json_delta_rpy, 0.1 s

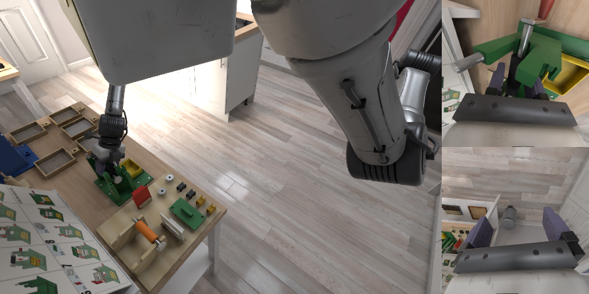R 575 -235 314, 3 7 -100, 52 -85 -4, 94. L -162 238 85, -43 -13 -89, 85 27 -45, 38. Base. Camera -111 -393 721, 41 56 -72, 82 -57 3

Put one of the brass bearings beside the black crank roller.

{"left": {"position": {"x": 3.0, "y": 0.7, "z": 7.5}}}
